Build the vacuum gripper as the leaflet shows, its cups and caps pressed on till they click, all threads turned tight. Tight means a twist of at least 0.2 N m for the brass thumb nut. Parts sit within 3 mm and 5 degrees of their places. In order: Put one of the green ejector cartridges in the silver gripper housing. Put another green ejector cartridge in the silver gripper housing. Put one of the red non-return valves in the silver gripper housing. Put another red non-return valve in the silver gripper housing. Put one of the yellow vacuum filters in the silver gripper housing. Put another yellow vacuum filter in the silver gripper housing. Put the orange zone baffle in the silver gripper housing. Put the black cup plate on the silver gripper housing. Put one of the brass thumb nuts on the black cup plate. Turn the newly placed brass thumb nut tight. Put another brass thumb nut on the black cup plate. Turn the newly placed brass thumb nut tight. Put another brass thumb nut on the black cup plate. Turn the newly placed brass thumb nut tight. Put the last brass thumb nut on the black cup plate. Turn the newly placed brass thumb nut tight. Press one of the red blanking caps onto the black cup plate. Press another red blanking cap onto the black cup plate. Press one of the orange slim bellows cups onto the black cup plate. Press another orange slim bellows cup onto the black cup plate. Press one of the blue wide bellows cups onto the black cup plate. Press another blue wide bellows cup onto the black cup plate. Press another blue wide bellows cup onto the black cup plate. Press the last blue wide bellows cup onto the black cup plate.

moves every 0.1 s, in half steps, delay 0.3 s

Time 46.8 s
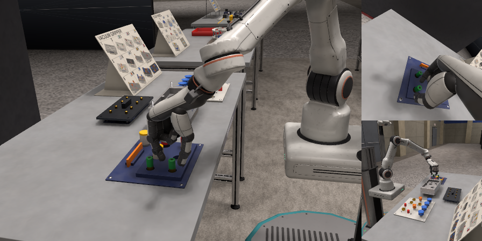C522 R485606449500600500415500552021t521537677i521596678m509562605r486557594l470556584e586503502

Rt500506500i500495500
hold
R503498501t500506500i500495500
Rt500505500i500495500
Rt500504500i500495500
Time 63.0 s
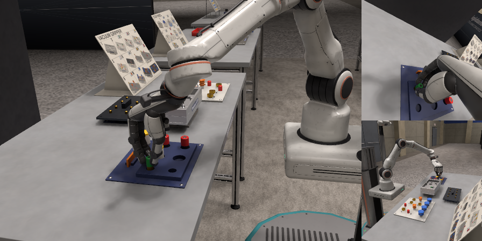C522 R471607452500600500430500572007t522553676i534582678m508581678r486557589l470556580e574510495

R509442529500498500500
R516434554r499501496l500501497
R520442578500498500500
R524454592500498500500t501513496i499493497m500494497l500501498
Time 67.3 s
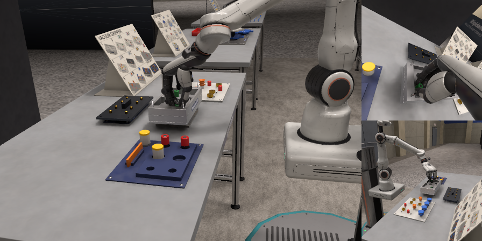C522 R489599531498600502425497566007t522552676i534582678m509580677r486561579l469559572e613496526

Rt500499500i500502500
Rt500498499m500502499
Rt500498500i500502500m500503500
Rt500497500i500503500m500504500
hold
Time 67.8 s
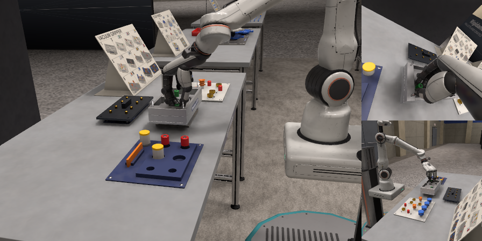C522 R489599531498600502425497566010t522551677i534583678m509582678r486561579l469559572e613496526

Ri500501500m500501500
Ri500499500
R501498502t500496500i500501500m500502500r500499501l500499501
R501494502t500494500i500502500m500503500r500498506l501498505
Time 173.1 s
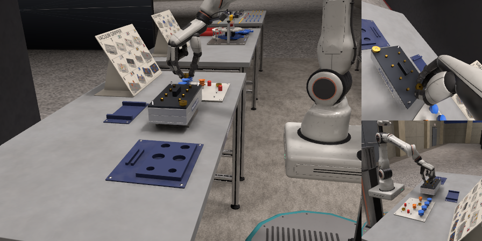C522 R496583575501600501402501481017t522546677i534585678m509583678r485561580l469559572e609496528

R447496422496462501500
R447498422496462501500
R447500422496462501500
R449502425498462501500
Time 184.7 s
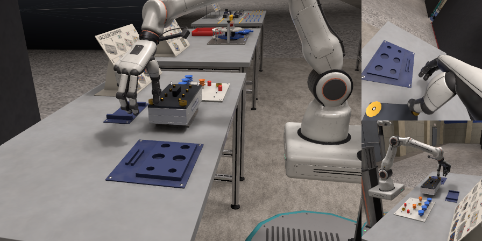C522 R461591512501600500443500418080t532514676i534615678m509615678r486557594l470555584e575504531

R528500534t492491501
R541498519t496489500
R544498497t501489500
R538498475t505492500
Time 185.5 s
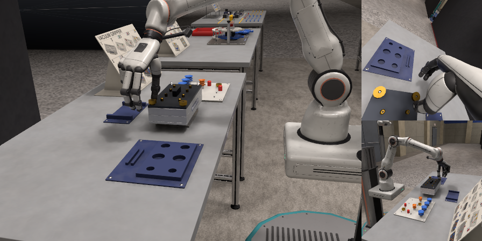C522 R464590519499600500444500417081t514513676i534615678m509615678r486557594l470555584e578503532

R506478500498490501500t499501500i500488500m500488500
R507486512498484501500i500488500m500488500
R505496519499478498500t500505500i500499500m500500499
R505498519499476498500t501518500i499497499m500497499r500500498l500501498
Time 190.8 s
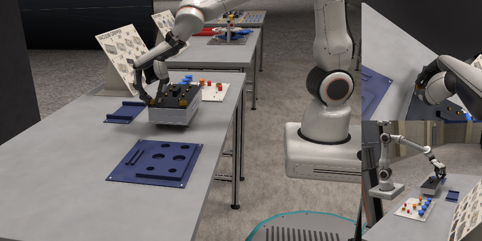C522 R468591526500600500406500534013t523548676i535580678m508584677r486560579l469559572e600496525

Rt500499500i500501500m500501500
Rt501499500i500502500m500501500
Rt501499499i500502499m500502499
Rt501498500i500502500m500503500
Rt500493500i500511500m500509500r500498503l500499502
Rt500492500i499513500m501508500r500497509l501497508
Rt499492500i498509500m501505500r500499507l500499506
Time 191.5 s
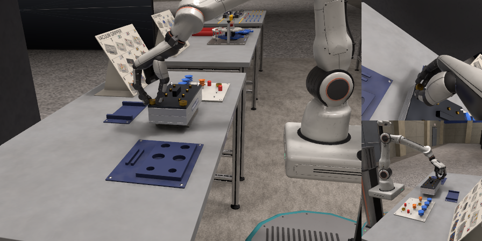C522 R468591526500600500406500534018t522545677i535583678m508586678r486560579l469559572e600497525

Rt499496500i499502500r500499504l501499503
R503492501t500503500i499499500r500499507l501499506
R503476501t500511498i499496499m500497499r500499505l501499504
R504464505t501519496i499493498m500494498r500501500l501500500
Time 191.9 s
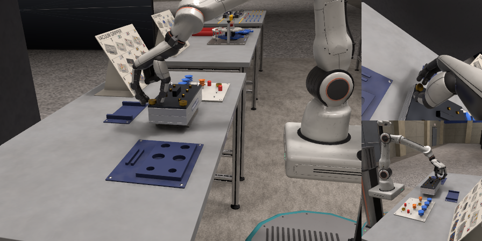C522 R468591526500600500406500534034t522538676i535594678m508594677r486558585l469557577e600497525

R509464514500498500500t502522494i499490498m500491497r500500496
R521472533499494498500t500494502i500503501m500502501r500500503l500499502
R534478556500488500500t499487504i501505502m500504502r500500503l500500502
R546488577500484500500r500500503l500500503
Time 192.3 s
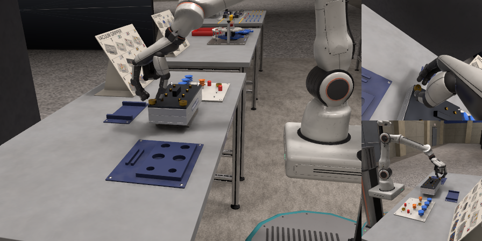C522 R468587526500600500406500534024t522546675i533591677m509591677r486557591l470556582e601496526

R554494587500484500500r500500502l500500502
R555496590500484500500
R556498592500482500500
R554500593499482498500
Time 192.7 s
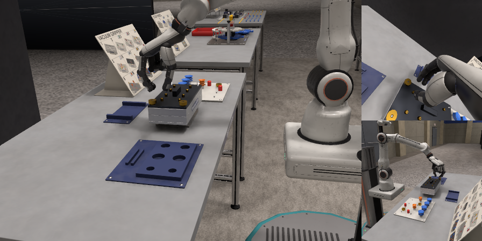C522 R473583535500600500404500528028t522543676i533592678m509592677r486557592l470556583e609496526

R553500591499482498500l501500500
R553498591501482497500
R556498592502482499500
R556500592502482499500
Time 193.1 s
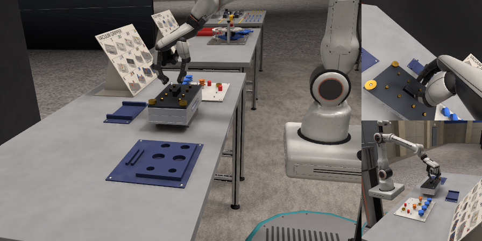C522 R486582557499600500401499514030t521541677i534593678m509592678r486557594l469555585e615496525

R554502593501482497500
R553502591501482497500
R553504591501482497500
R555506590501482497500
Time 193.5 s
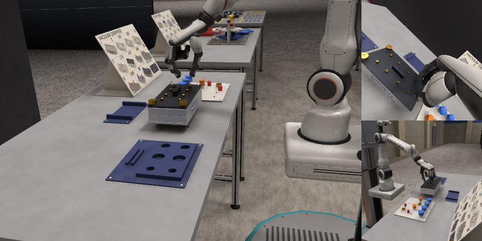C522 R496582575499600500400499502031t521540677i534593678m509592678r486557594l470555585e614496525

R555508590500482496500
R553510591500482496500
R553514591501482497500
R553518589501482497500
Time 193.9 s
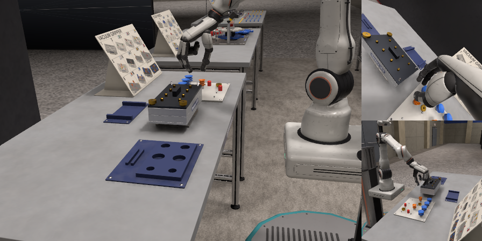C522 R509583597498600500401498487031t521540677i534593678m509592678r486557594l470555585e608496531

R554522589500482496500
R552528587500482496500
R551536585501482497500
R546546577499484498500
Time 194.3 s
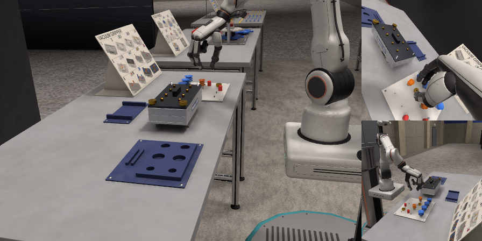C522 R518585615498600500403498475031t521540677i534593678m509592678r486557594l470555585e602498544

R539560564499488498500
R528564545501492497500
R515554522
R505536507503498497500
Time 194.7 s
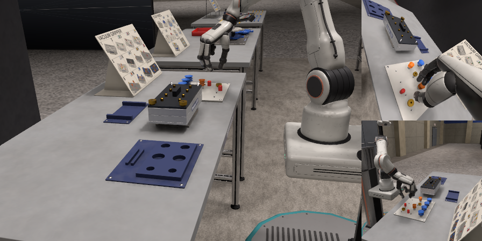C522 R529591634499600500408499462031t521540677i534593678m509592678r486557594l470555585e598504562

hold
hold
hold
hold
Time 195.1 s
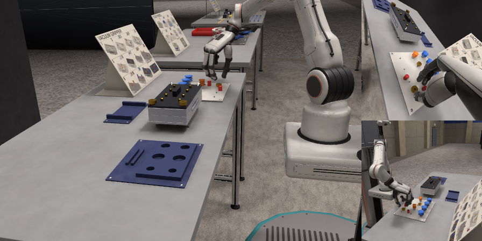C522 R534604643500600499410500457031t521540677i534593678m509592678r486557594l470555585e596509570

R501500497
hold
R500508496
R500518494
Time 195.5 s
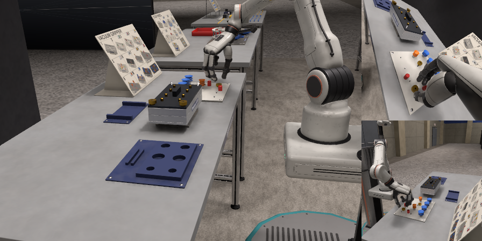C522 R534605643500600500410500457031t521540677i534593678m509592678r486557594l470555585e596509570

R500526494
R500528496
R501524497
R501518497
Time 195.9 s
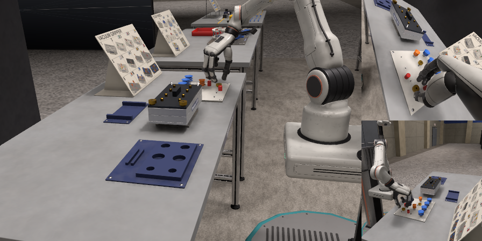C522 R534606642500600500410500457031t521540677i534593678m509592678r486557594l470555585e596509570

hold
hold
Rt500503500i500498500m500498500
Rt500505500i500495500m500496500
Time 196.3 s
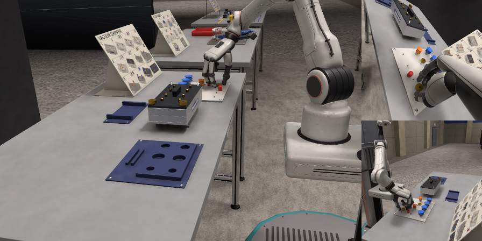C522 R534612642500600500410500457031t521540677i534593678m509592678r486557594l470555585e595510571

Rt500506500i500495500m500496500
Rt500506500i500495500m500496500
R499502498t500506500i500495500m500496500
Rt500506499i500494500m500496500
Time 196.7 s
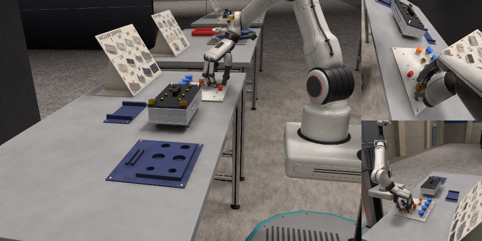C522 R534612642501600500410501457027t522542677i534591678m509590678r486557594l470555585e595510571

Rt500501499i500499499m500495500
Rt500505499i499497499m500499500
Rt500510498i499496499m500498499r500500498l500500498
Rt501515497i499493499m500497498r500500496l500500496
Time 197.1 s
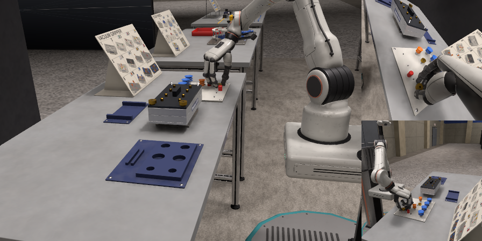C522 R534612642501600500410501457019t522546678i534586679m509586678r486557594l470555585e595510571

R501500497t501516496i499492498m500495498l501500496
R501488497i498492497m500494497r500500496l501501496
R501472497r499500496l501501496
R499446498i498492497r499500496
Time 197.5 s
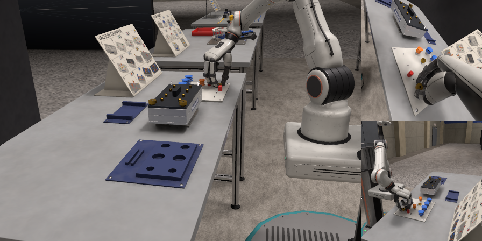C522 R534612642501600500410501457017t522547677i534585679m509585678r486557592l470556583e595510571

R495428493r500501496l500501497
R479416478500496500500r500501496l500501497
R462416461498492501500
R447428445500490500500r500501496l500501497
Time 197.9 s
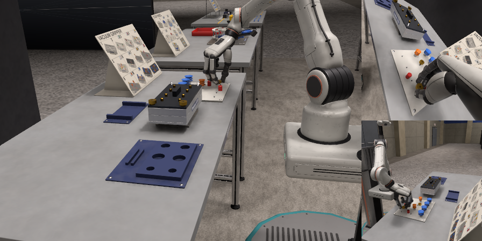C522 R534608642500600500410500457016t522547677i534585678m509585677r486557588l470556578e596509569

R438444436500488500500
R430460428498486501500
R428468427498486501500r499502498l500501499
R426476423498488501500
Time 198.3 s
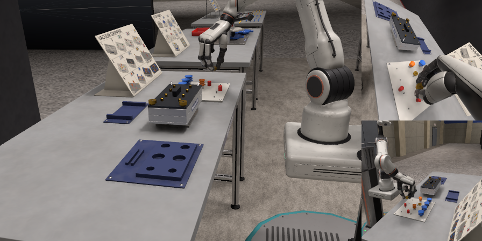C522 R528591636500600500411500454016t522547677i534585678m509585677r486558583l470558575e596505562

R426482423498488501500
R426488423498486501500
R426490423499486503500
R426492423499486503500
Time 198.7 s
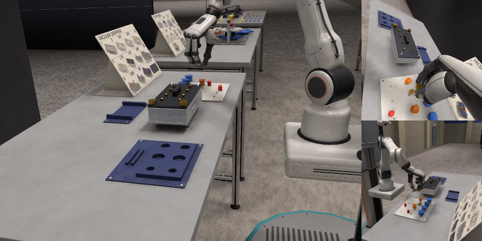C522 R512583619500600500417501444016t522547677i534585678m509585677r486560580l469559573e592503556

R424496424499486503500
R428500427499486503500
R437504434499488503500
R454510451499492503500
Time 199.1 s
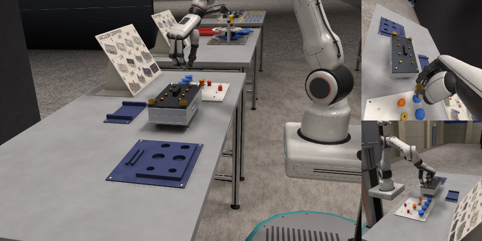C522 R496581602501600500423501436016t522547677i534585678m509585677r486560580l469559573e587503553

R472516472
R489510489499498503500
R499504498
hold
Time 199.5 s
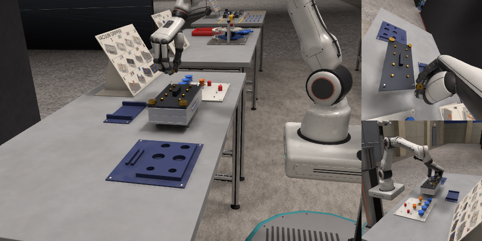C522 R482582587501600500429501429016t522547677i534585678m509585677r486560580l469559573e581505551

hold
R506500493
R511504489499500498500
R512506487500500496500
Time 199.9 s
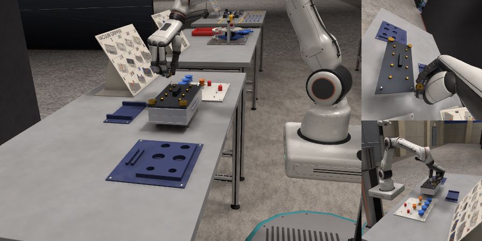C522 R480584586500600500430500428016t522547677i534585678m509585677r486560580l469559573e580505551

R511510489
R508510493
R505508496
R502508499
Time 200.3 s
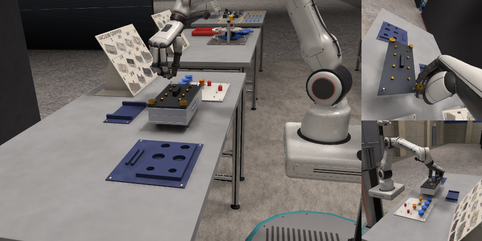C522 R482585584502600499430501428016t522547677i534585678m509585677r486560580l469559573e581505550

R502508499
R502510499
R502510499
R502510499
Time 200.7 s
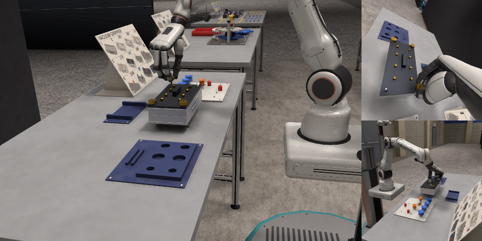C522 R483587584502600500430501428016t522547677i534585678m509585677r486560580l469559573e581505550

R502506499
R502502499500500500500
hold
hold
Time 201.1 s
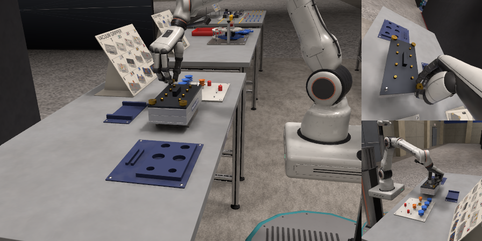C522 R483590584502600500430501428016t522547677i534585678m509585677r486560580l469559573e581505550

Rt500508498i499496499m500497499
Rt500501500i500499500m500499500
Rt500499500i500501500m500501500
Rt500498500i500502500m500502500
Rt500498500i500502500m500503500
Rt500497500i500503500m500503500
Rt500494499i499506499m500507500r500500504l501498503
Rt500496499m500505500r500498505l501497505
Ri500502500m500502500r501496507l501497508
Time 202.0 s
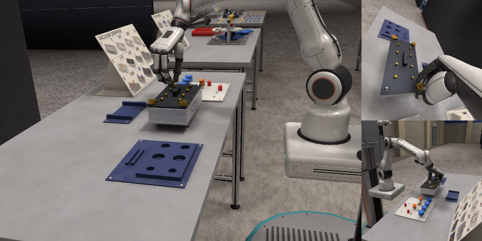C522 R483590583503600499430501428020t522545678i534587678m509586677r486560580l469559573e581505550

Rr500498508
R499498496501500502500t500498500i500502500m500502500l500500504
R494500489501500504500r500501505l500500502
R493500477500500506500t500496500i500505500m500505500r500500503l500500503
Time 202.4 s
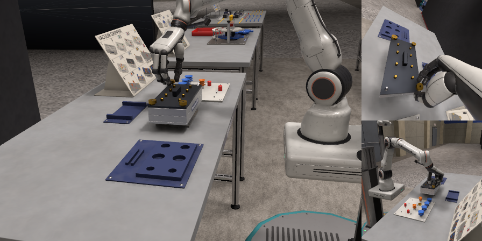C522 R483590584503600499430501428031t522540677i534593678m509593678r486558585l469556578e581505550

R500498460
R495498453t500496500i500504500m500505500r500500501l501500502
R480498452500500500500t502500499r500500501
R462498467t500502499i500505500m500505500
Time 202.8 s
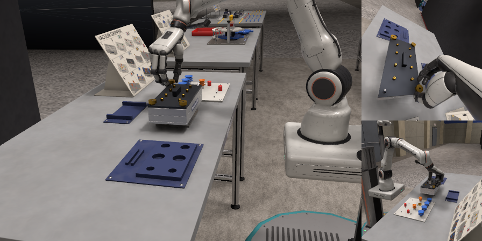C522 R481591581500600500430500428037t521537677i534595678m509595678r486557592l469556582e582504549

R453498490
R458500514t494502499i500505500m500505500
R468500533t489502499
R490500542t488493499i500504500m500504500
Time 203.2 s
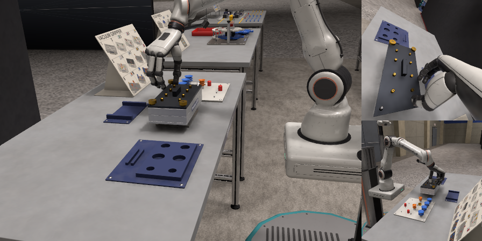C522 R478590573500600500430500429051t526527677i534600678m509600678r486557594l470556584e582503546

R515500539t491489500i500503500
R533500524t495486501i500504500m500504500
R542500504t499487501i500503500
R535498480t502490501i500504500m500504500
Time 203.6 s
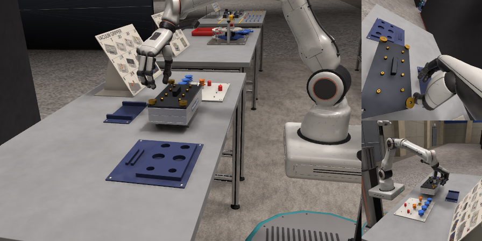C522 R471590576500600500430500429048t523535675i534604678m509605678r486557594l470556584e576507550

R522498462t504492500i500504500m500504500
R500498455t505494500i500505500m500505500
R479498456t505498500
R465498470t505503500i500503500m500503500
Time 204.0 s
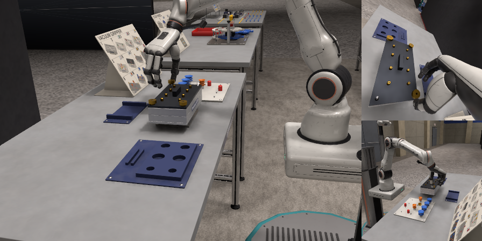C522 R478591578499600500430499429069t515518676i534609678m509609678r486557594l470556584e581504548

R456498491t502509501
R458498514t496513500
R471498536t491513500
R489498545t484516500
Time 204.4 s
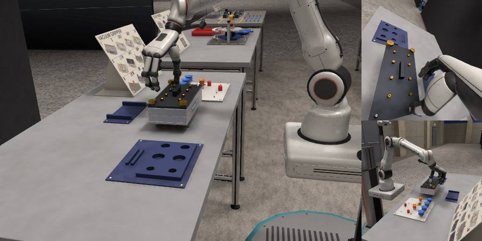C522 R476591571500600500430500429087t523505676i534614678m509614678r486557594l470556584e581504545

R507498548t478515500
R523500538t470512500
R534500522t466507500
R530502501t465499500
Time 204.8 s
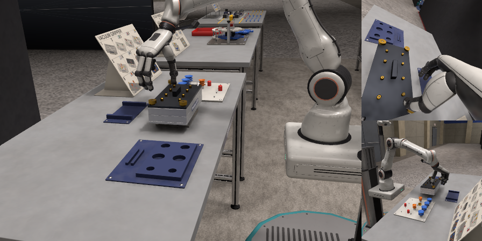C522 R471590574501600498428500431080t545513676i534615678m509615678r486557594l470556584e576506549

R520502484t467492499
R502502476t470488498
R480500475t475487498
R465498485t479489498
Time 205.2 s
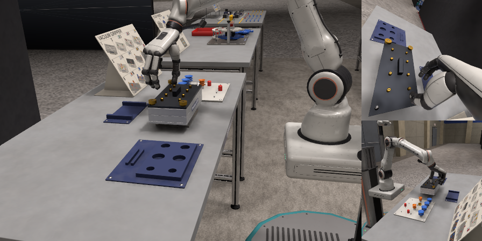C522 R477590575500600499428499431061t535532676i534615678m509615678r486557594l470556584e581504547

R455498504t481494498
R454498526t481500497
R466498545t477506497
R485498557t471508497
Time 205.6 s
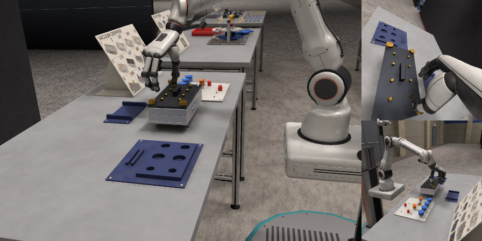C522 R476591569501600499428500430079t520514677i534615678m509615678r486557594l470556584e581503545

R512502555t477496497
R532500529t509499501
R543498505t518500502
R539498483t519500502
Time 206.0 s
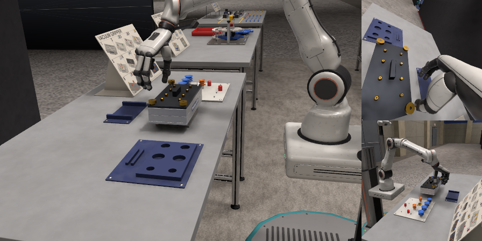C522 R469590573500600500428500431073t510521675i534615678m509615678r486557594l470556584e576507549

R526498467t510500501
R505498457t509502501
R484498457t508506501
R465498470t505509501
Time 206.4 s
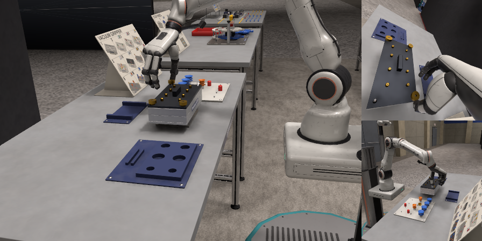C522 R477591578499600500430499429078t514516676i534615678m509615678r486557594l470556584e580505548

R456496491t500511500
R461498515t496509500
R475500535t492505499
R495500544t492500500
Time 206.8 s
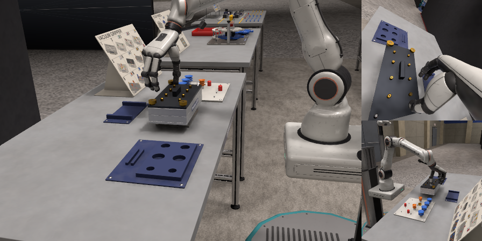C522 R476591571500600500430500429082t526512677i534615678m509615678r486557594l470556584e581504546

R518500542t494496500
R535498525t496492500
R545498507t499489501
R538500494t503489501
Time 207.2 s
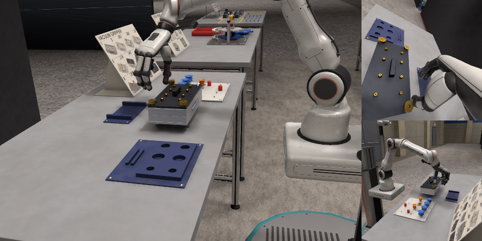C522 R469591575500600500430500428066t523528676i534615678m509615678r486557594l470556584e575507549

R521500492t508492501
Rt508497500
Rt506499500
R502498499t504501500
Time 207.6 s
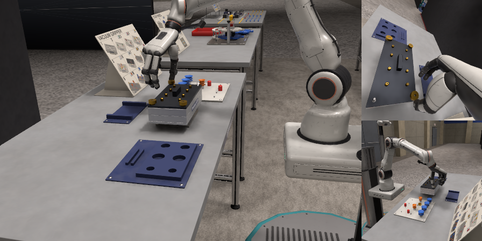C522 R476591578499600500431499428077t514517676i534615678m509615678r486557594l470556584e580505549

R505496490t502502500
R508498471t501503500
R502498461t500504500
R485498459t500507500
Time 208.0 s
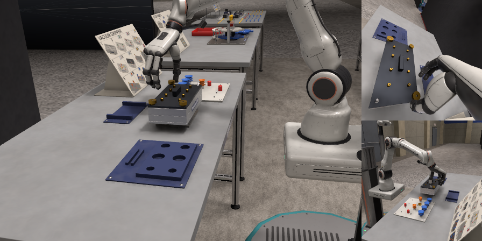C522 R477591578500600500430500428080t523513677i534615678m509615678r486557594l470556584e580505549

R467498474t500508500
R457498495t497510500
R464498518t494508500
R475498537t489506500
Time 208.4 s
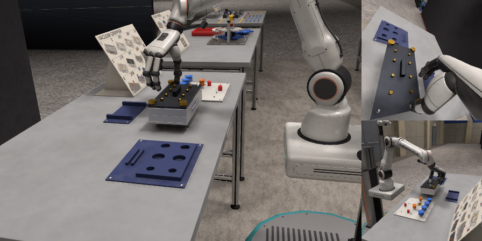C522 R477591571500600500430500429082t525511677i534615678m509615678r486557594l470556584e582503546

R497500544t490500500
R522500541t492496500
R539500524t496492500
R544498503t500492500
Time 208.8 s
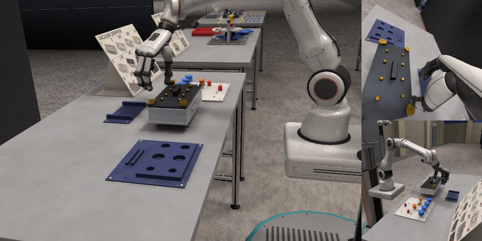C522 R469590573500600500430500429069t525525677i534615678m509615678r486557594l470556584e576507548

R537500480t504492500
R524498461t508495500
R502498454t510499501
R478498459t509505501
